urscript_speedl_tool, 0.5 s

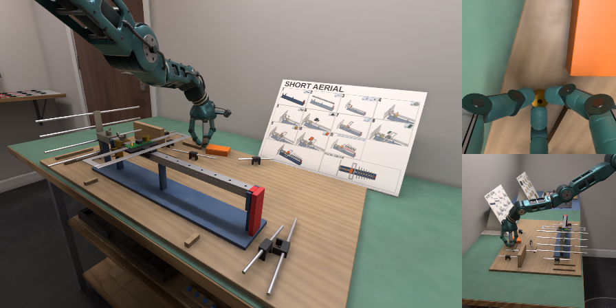R -92 288 809, 0 100 0, -69 0 -73, 12, tips 0 -14 151, 14 8 152, -11 6 152. Base. Camera 315, 2 38 93, 100 -5 0

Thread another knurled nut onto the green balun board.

speedl(in_tool([-0.001, 0.000, -0.079, 0.00, 0.00, 0.00]), a=5)
rq_move(255)
set_thumb([0.000, 0.000, 0.000])
set_index([-0.001, -0.002, 0.001])
set_middle([0.000, 0.000, 0.000])
set_base([0.000, 0.000, 0.000])
